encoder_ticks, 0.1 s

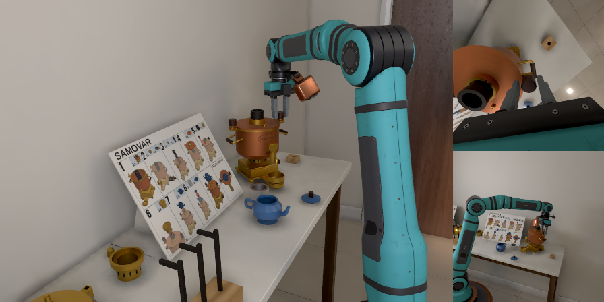R joints 36 11 87 0 82 166, 636 -417 220, 0 -1 -100, -38 -93 1, 35. Camera -110 721 564, 63 -70 -33, -76 -65 -4
2456,2172,3036,2045,2979,3939,35

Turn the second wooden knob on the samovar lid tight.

2457,2172,3035,2047,2980,3743,35
